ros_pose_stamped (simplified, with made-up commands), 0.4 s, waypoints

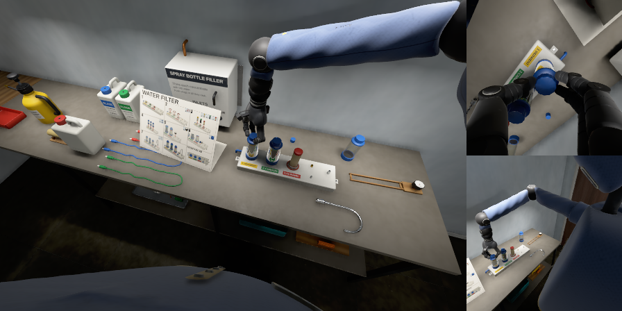R 722 102 180, 0 1 -100, 80 60 1, 33, tips 0 -25 175, 15 29 178, -15 31 178. Base. Camera 130 19 825, 58 17 -80, 28 -96 0
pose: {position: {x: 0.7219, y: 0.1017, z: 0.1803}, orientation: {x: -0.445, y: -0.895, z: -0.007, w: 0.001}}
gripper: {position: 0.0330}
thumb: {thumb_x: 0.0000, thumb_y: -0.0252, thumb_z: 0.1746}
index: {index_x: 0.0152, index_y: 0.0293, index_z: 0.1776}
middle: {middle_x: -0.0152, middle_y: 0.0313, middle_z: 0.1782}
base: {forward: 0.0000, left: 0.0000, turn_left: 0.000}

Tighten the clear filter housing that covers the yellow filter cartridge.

pose: {position: {x: 0.7224, y: 0.0993, z: 0.1811}, orientation: {x: -0.453, y: -0.891, z: 0.000, w: 0.000}}
gripper: {position: 0.0470}
thumb: {thumb_x: 0.0000, thumb_y: -0.0364, thumb_z: 0.1769}
index: {index_x: 0.0152, index_y: 0.0340, index_z: 0.1787}
middle: {middle_x: -0.0152, middle_y: 0.0339, middle_z: 0.1782}
base: {forward: 0.0000, left: -0.0001, turn_left: -0.001}
